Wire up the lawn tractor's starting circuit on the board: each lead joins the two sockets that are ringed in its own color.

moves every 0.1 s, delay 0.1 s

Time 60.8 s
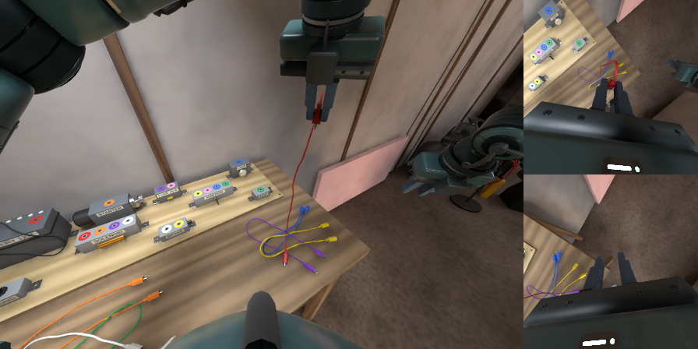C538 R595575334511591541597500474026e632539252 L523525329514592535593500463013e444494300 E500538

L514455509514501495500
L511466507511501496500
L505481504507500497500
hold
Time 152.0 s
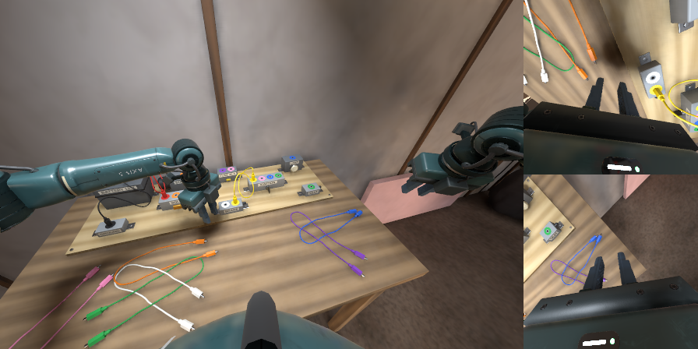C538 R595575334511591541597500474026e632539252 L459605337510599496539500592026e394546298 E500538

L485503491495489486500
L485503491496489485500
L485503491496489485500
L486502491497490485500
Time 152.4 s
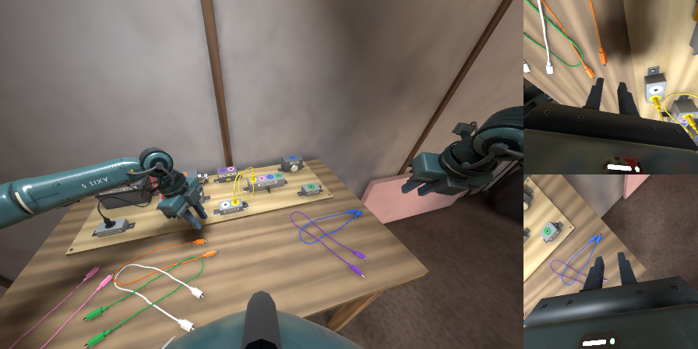C538 R595575334511591541597500474026e632539252 L453606333532594493523499597026e383550286 E500538

L486503492497490485500
L485504492498489485500
L488506493499489485500
L494511495500489485500
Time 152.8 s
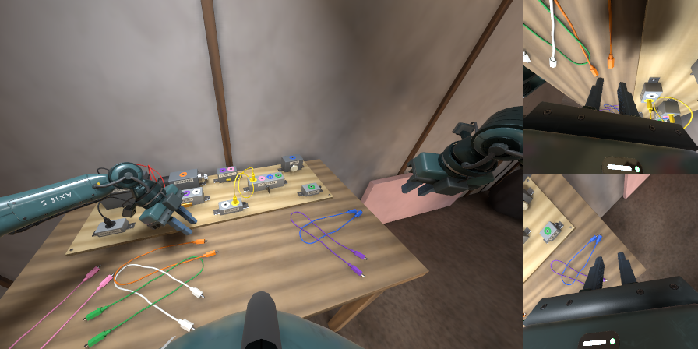C538 R595575334511591541597500474026e632539252 L448607330551586496510499599026e374551273 E500538

L500514498500490486500
L503514501500491488500
L504511502500493491500
L505511501500496495500
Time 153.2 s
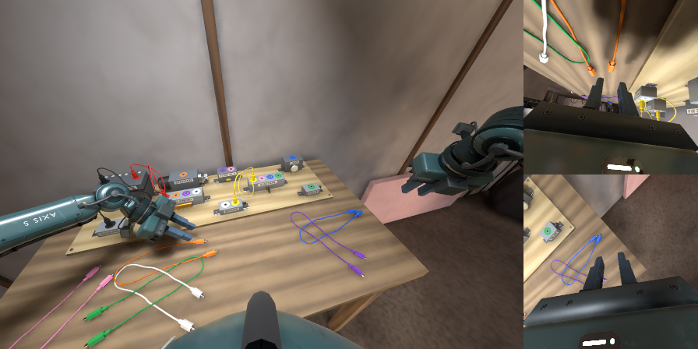C538 R595575334511591541597500474026e632539252 L447613329569573505494499600026e371554265 E500538

L504509500
L503507500
L502504500
L501502500
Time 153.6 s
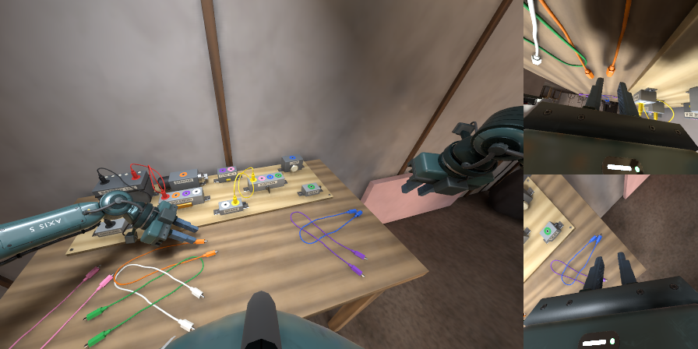C538 R595575334511591541597500474026e632539252 L449616330570571507492499600026e371556265 E500538

hold
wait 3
L503502499
L505506498
L506509498
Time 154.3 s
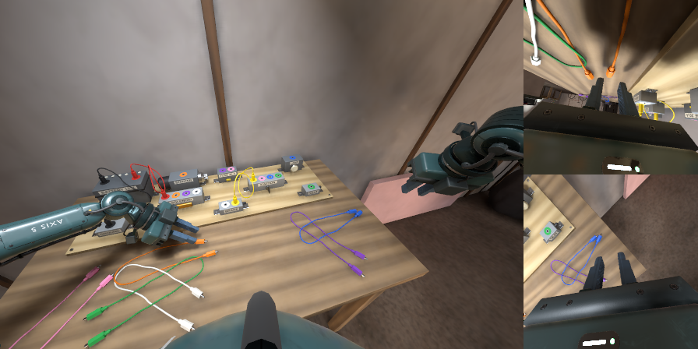C538 R595575334511591541597500474026e632539252 L449617329570571507492499600026e372556265 E500538

L505510499
L503510500
L501509499
L500507499
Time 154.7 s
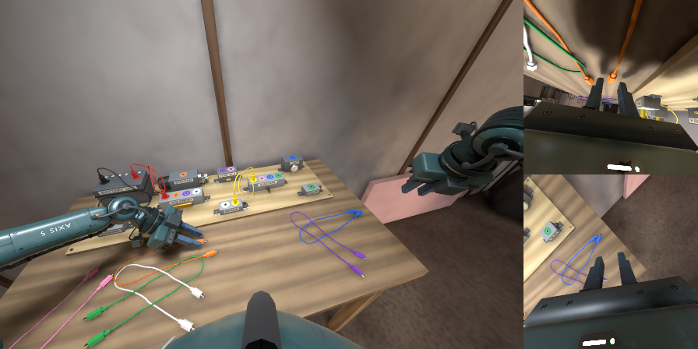C538 R595575334511591541597500474026e632539252 L451621329570571507492499600026e372558267 E500538

L499505500
L499503501
hold
hold
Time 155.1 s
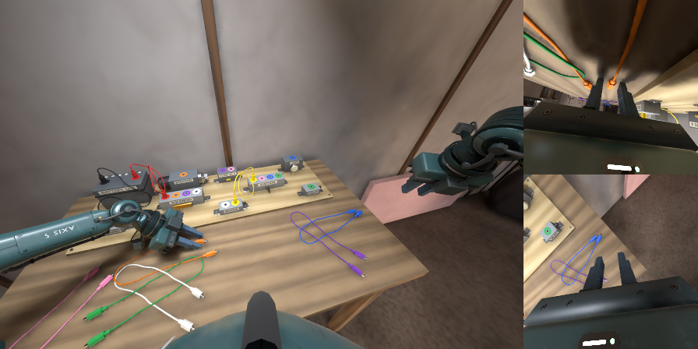C538 R595575334511591541597500474026e632539252 L451623329570571506492499600026e373559267 E500538

L500500500499499500473
hold
L500500500500500500500
hold
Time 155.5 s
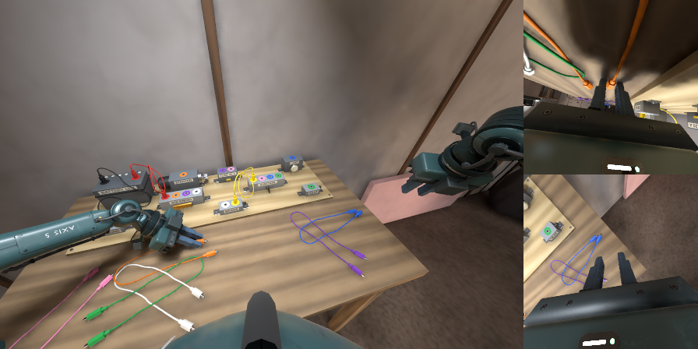C538 R595575334511591541597500474026e632539252 L451623329570571506491500600014e373559267 E500538

hold
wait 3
L499490502500502501500
L497479504500505503500
L496472505500509506500
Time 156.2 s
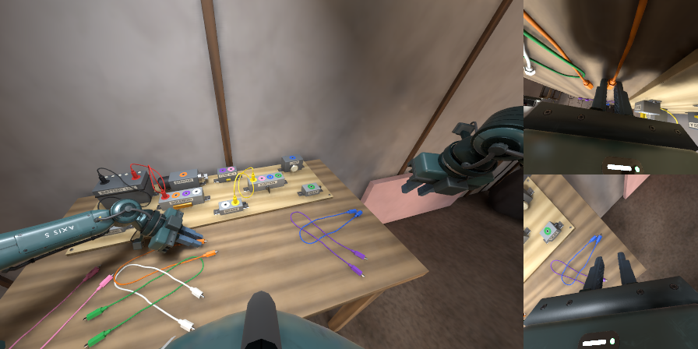C538 R595575334511591541597500474026e632539252 L451622329570571506492500600013e373559267 E500538

L497471504500513509500e504486516
L498470503500515511500
L498471501501516511500
R500500500 L500471498502516510500
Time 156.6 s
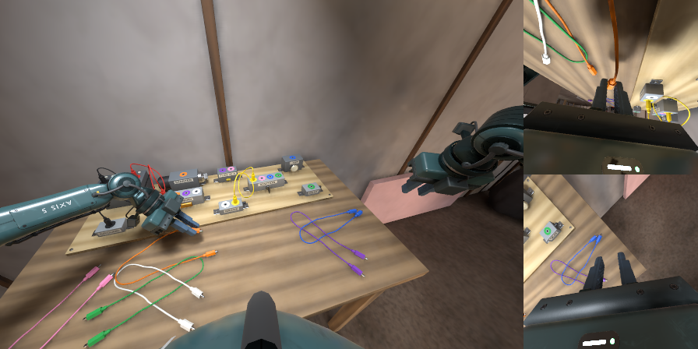C538 R595575334511591541597500474026e632539252 L449609331561579495509499600013e374553272 E500538

L501470496502516510500
L502470496503515511500
L502470496503515511500
L502471496504515510500
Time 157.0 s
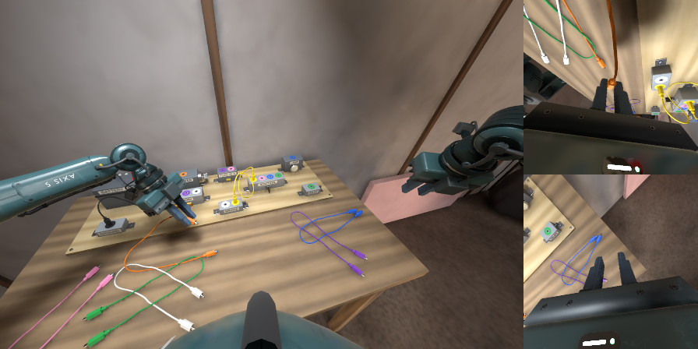C538 R595575334511591541597500474026e632539252 L449597329545588486532499595013e377548279 E500538

L501471496504516509500
L501470496505516509500
L502470497506516509500
L502470497506515509500
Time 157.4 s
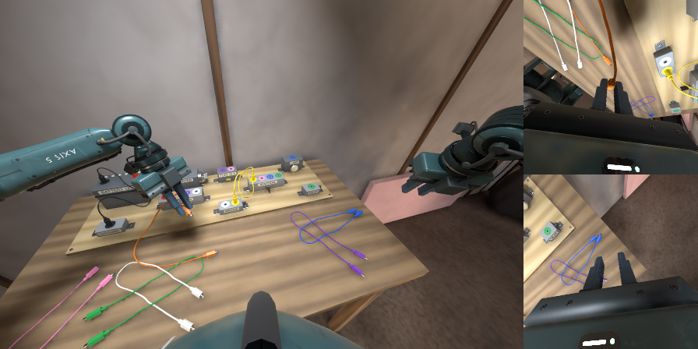C538 R595575334511591541597500474026e632539252 L450584328528594483553499585013e381542285 E500538

L502470498507515509500
L502469498507515508500e510480510
L502470498507516507500e509480508
L502470498508516507500
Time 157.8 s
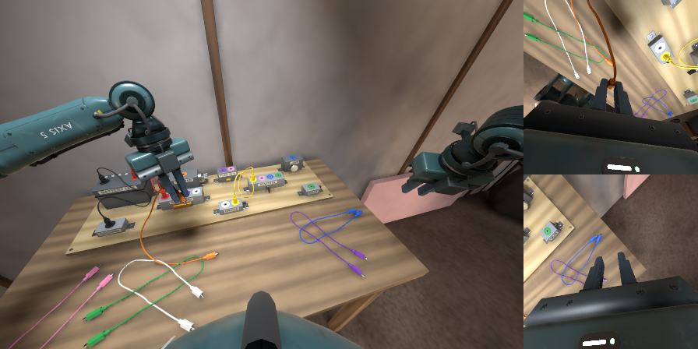C538 R595575334511591541597500474026e632539252 L450573327514598488568499573013e385535290 E500538

L502470499509515507500e507479504
L503469499509515506500e506470500
L503469499509515506500e505466496
L503469499510515505500e504470494
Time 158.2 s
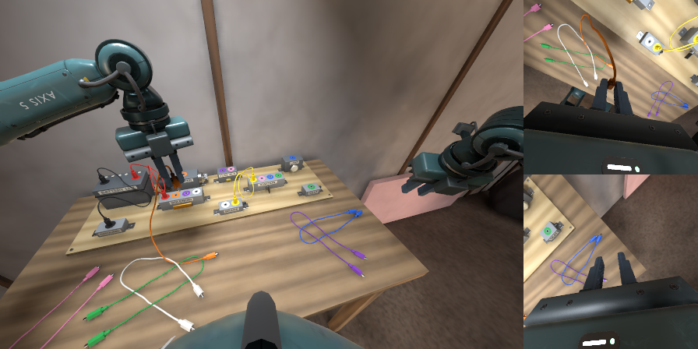C538 R595576334511591541597500474026e632539252 L451558326501600500585500553013e388525291 E500538

L503469500510515504500e504473493
L503469500510516504500e503477493
L504469500510516503500e502478491
L504468500511515503500e501478489
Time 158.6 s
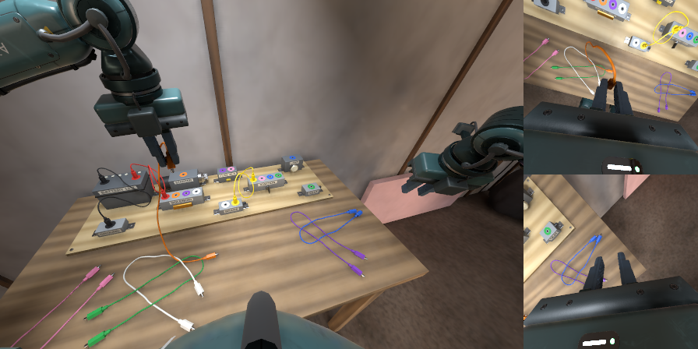C538 R595575334511591541597500474026e632539252 L452547326496599513594499535013e390513288 E500538

L504468499511515502500e501482490
L505468499511515502500e500488492
L505468500511515501500e499491493
L506468500511515500500e498493493
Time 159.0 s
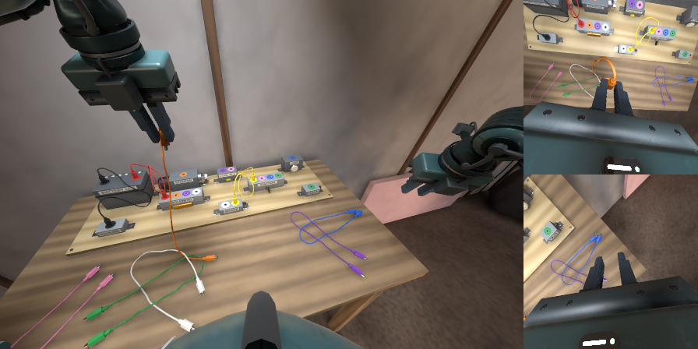C538 R595576334511591541597500474026e632539252 L454532325497595531599500510013e390506284 E500538

L506468500511515499500e497495493
L506468499511515499500e497495493
L506468499511515499500e497496493
L506467499511515498500e496497493
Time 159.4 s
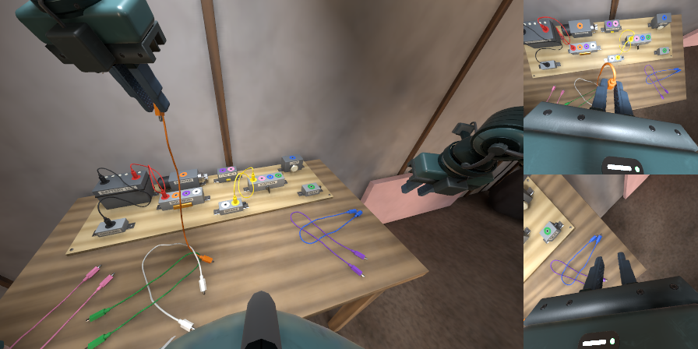C538 R595576334511591541597500474026e632539252 L457518325506589545599499488013e389503281 E500538

L506468499511515497500
L505473499509513497500
L504480499507510498500
L503488499
